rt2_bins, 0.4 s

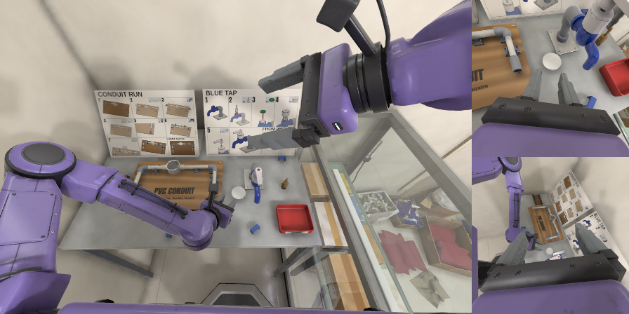R 371 -37 495, 37 73 -58, 91 -17 37, 94. L 423 38 70, 70 -31 -65, -41 -91 -1, 34. Base. Camera 126 2 678, 64 2 -77, 2 -100 0

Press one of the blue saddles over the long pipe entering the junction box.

0 128 128 128 128 128 128 0 81 87 120 142 152 73 162 128 128 128
